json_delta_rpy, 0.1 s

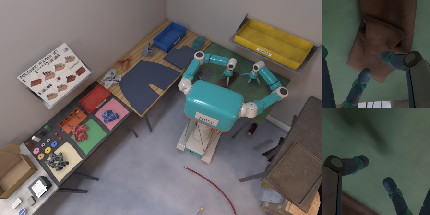R 493 -228 863, 0 -1 -100, -97 23 0, 32, tips 0 -23 123, 96 0 108, 0 22 123, -96 0 108. L 418 -12 876, 1 0 -100, 42 -91 0, 21, tips 0 17 123, 90 0 114, 0 -17 123, -94 0 110. Base. Camera -753 -31 2350, 37 27 -89, 46 -89 -8

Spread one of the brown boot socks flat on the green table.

{"right": {"position": {"x": 0.9, "y": 1.5, "z": 0.2}}, "left": {"position": {"x": -1.6, "y": 11.1, "z": 5.7}, "rotation": {"roll": -0.1, "pitch": 0.0, "yaw": -0.4}, "grip": 0.17}}
